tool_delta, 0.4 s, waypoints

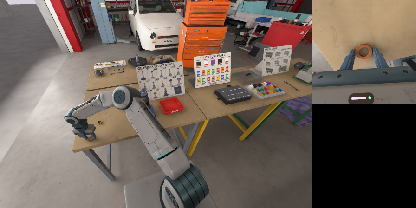R -436 708 410, 0 100 0, 100 0 5, 45. Camera 723, 0 69 72, 100 0 0

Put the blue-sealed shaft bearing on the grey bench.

R500500497501499501513
